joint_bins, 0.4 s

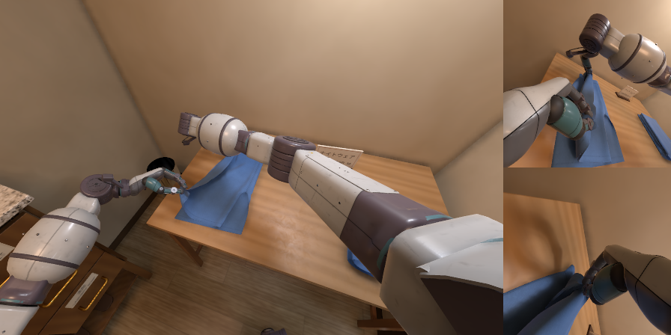R joints 79 5 -72 51 8 -103 45, 849 -125 91, -32 -65 -69, 92 -39 -6, 0, tips 22 55 150, 29 74 154, 7 66 152. L joints 37 41 -28 92 106 -63 8, 611 133 122, -47 -78 -41, -88 46 13, 0, tips 23 -52 150, 30 -71 154, 6 -72 153. Torso joints 522. Base. Head -16 50. Camera 159 -21 712, 62 -18 -76, -27 -96 0

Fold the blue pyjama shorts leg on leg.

128 131 128 133 128 126 128 0 128 128 128 128 128 128 128 128 128 128 128 128 132 127 129 132 0 128 128 128 128 128 128 128 128 128 128 128 128 128 128 128
